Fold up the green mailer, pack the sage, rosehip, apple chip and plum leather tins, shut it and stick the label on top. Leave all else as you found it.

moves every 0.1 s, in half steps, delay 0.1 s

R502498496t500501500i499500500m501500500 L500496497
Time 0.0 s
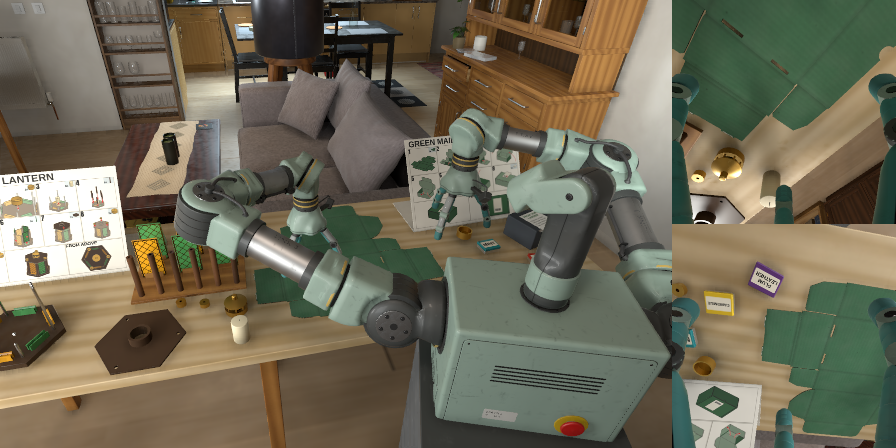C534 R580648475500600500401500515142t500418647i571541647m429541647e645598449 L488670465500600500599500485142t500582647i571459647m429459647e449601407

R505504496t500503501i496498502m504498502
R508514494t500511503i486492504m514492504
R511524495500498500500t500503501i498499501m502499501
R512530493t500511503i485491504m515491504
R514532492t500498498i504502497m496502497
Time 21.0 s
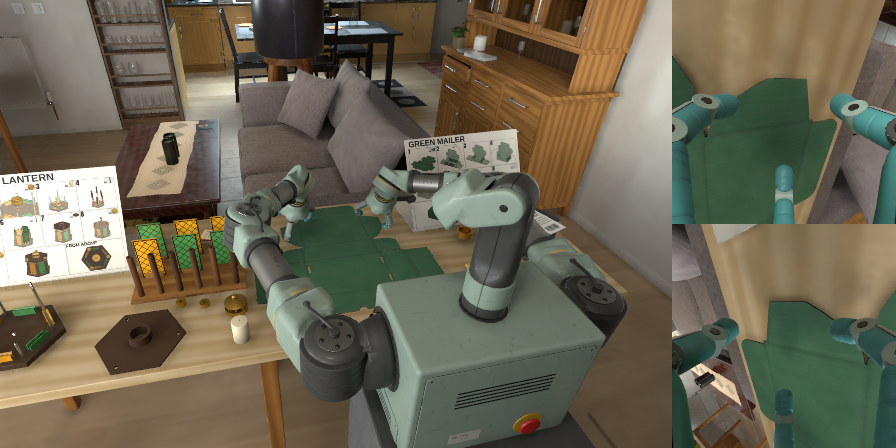C534 R539686544494580560452551428084t500450646i544525646m457525646e601627469 L471687529482586548425457550085t500551646i544475646m456475646e460627434

hold
R500498497
R499496496
hold
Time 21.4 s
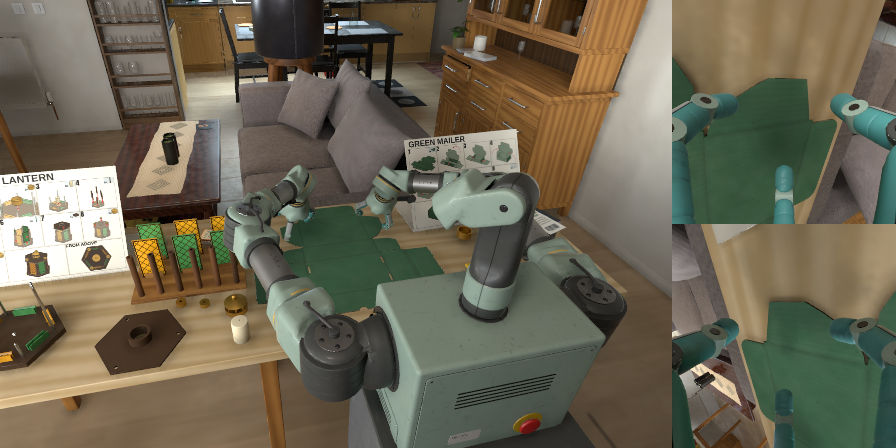C534 R539686544494580560452551428084t500450646i544525646m457525646e601627469 L471687529482586548425457549085t500551646i544475646m456475646e460627434

hold
R500498497
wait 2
R502512499497500500500 L502512496
R500528500494500499500 L502526496
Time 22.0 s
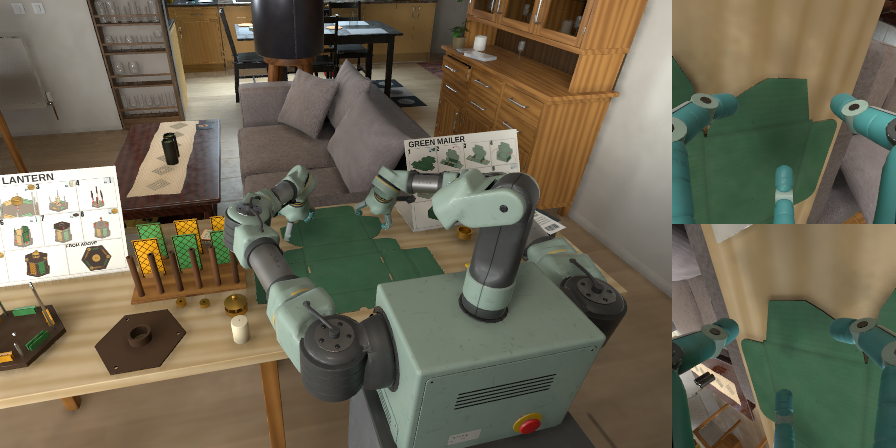C534 R539686544494580560452551428084t500450646i544525646m457525646e601627469 L471687529482586548425457549085t500551646i544475646m456475646e460627434

R500542500492500499500 L503540498
R500542500492498499500 L503540498
R503528500 L503528498
hold
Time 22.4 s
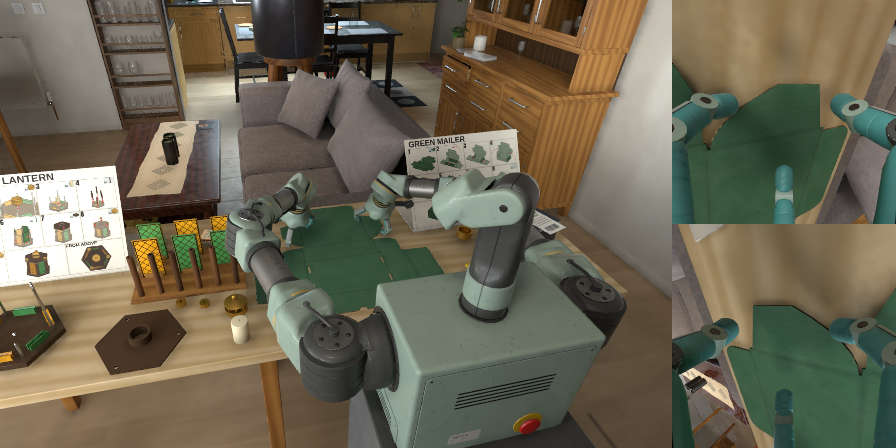C534 R539693544494582556453548426084t500450646i544525646m457525646e598631469 L471694529482586548425457549085t500551646i544475646m456475646e460631434

Ri501501501
R501502494 L505502496
R500500483 L519502489i502497501
R502500469i503503501 L536500478
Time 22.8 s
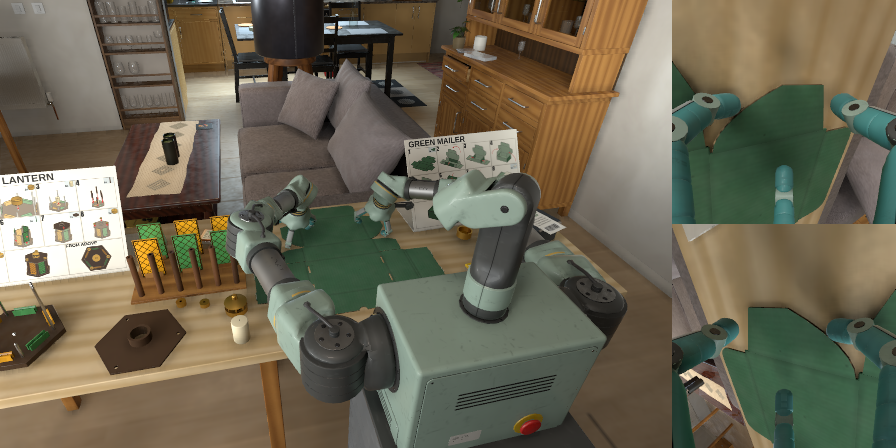C534 R539694544494583556453547425083t500450646i542523646m457525646e598632469 L471694529482586548425456549084t500551646i543477646m456475646e460632434

R515500449496502501500 L546500459499500498500i502495501
R528500437493502500500i504505501 L548500440496500498500i503494501
R540502429490502500500i505506500 L544502428495500496500i503493500
R542504425490500500500i506506500e558480502 L542502425492500496500i504493500e477482485
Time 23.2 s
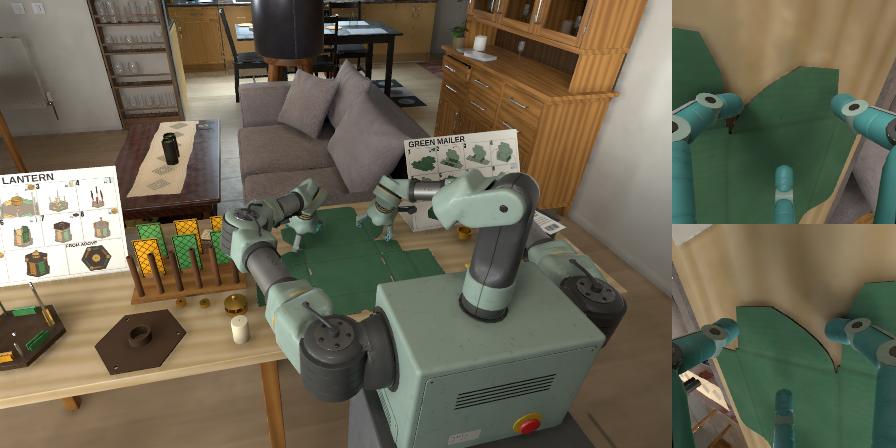C534 R541694536495584554453546424082t500450646i541523647m457525646e603630470 L478695522483586547425457550083t500551646i542478647m456475646e458630433

R544504425490500500500i506507500 L542502425i505493500
R544504425490500500500i507507500 L540502426492498496500i506492500
R544504425489500498500 L542504425492498496500
R543504426489500498500i509507500 L540504426490500497500i506493500
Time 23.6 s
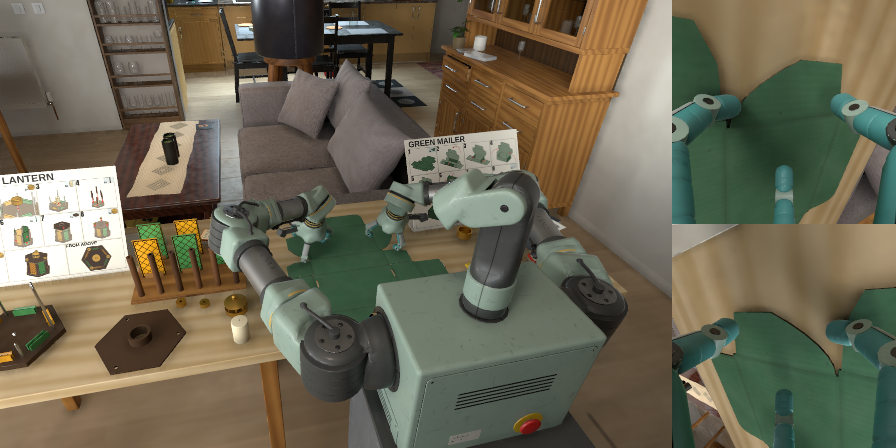C534 R548695524495587550453542422082t500450646i541524646m457525646e613626470 L485695510484588544424461551084t500551646i542476646m456475646e453627430

R543506426489500498500 L542504425492500499500i507493501
R543506426490502500500i509507501 L540504423493500498500i507492501
R544506425489502498500i509507501 L540504423493500498500
R544506425489502498500i510507501 L540506423492500496500i507492500
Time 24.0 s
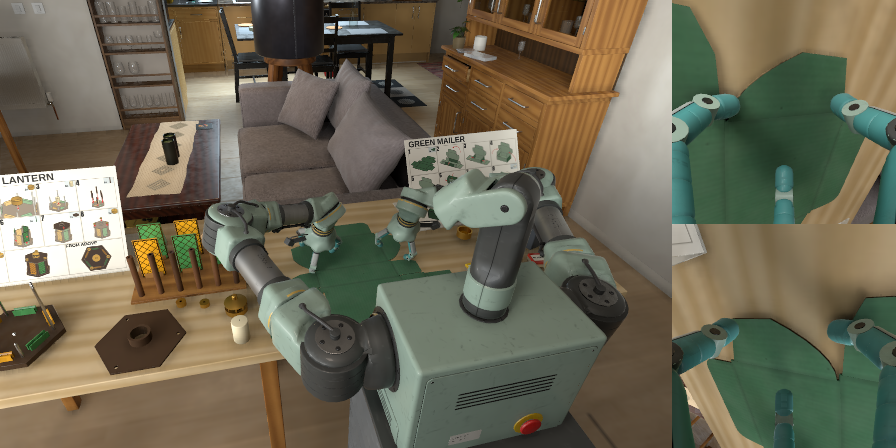C534 R554695512495589545453537420083t500450646i542524646m457525646e622623469 L492695498485590541423464553084t500551646i543475647m456475646e451624428

R544506425489500498500 L542506425492500496500
R544508428490500500500i510507500 L540506426492498496500i508492500
R536508441492500499500 L532506439
R527506455 L522504456496500498500i508491500
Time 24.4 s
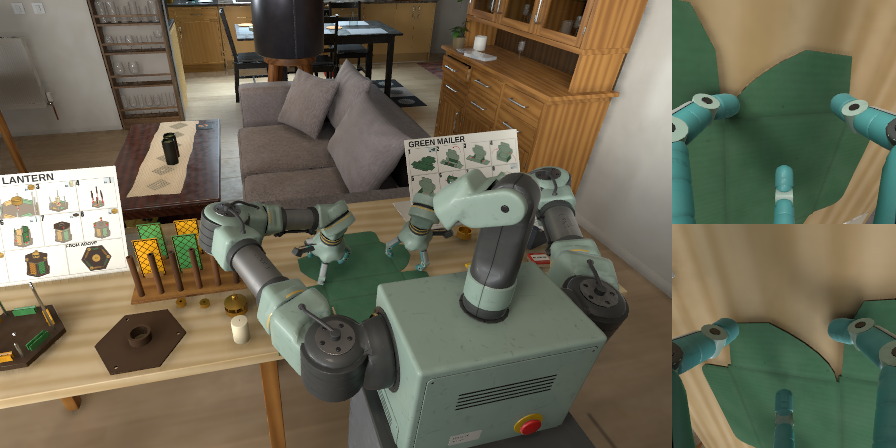C534 R561695500495592539454533418083t500450646i543524647m457525646e630622467 L499695486487592537423467555085t500551646i543476646m456475646e450623427

R515506474i511508500 L511504475497500500500
R508502487 L505500486
R504480499 L500480497e507482502
R504456499497504502500t500501500i504504500m501499500 L504458505500502500500t500502500i510491500m498498500
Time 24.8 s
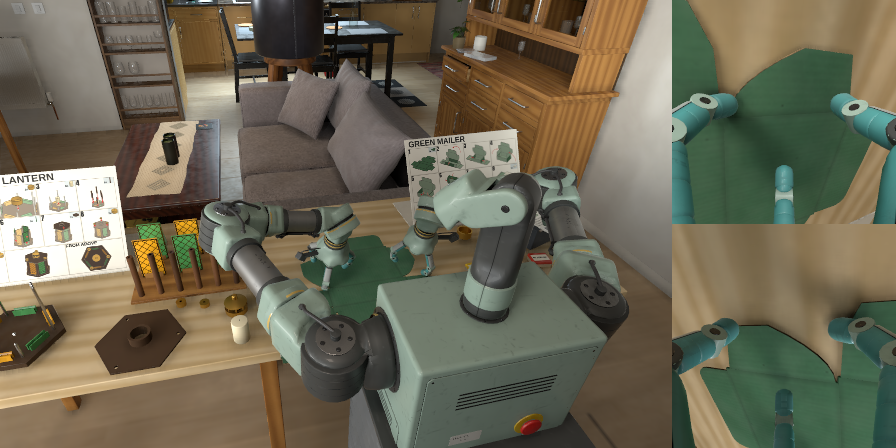C534 R563696496496593538454532417084t500450646i544525646m457525646e633622467 L501695482487593535423468555086t500551646i544474647m456475646e450623427

R514444475483518515500i501502500e533476488 L517452513496514501500
R526446444467532529500t500503500i498498500m503498500 L532458516488528501500t500504500i501501500m496498500
R537454418454544539500i497497500 L543474518482538503500i497505500
R541460410449550542500t500504500i493495500m503498500 L549478519481544504500t500505500i498504500m496498500
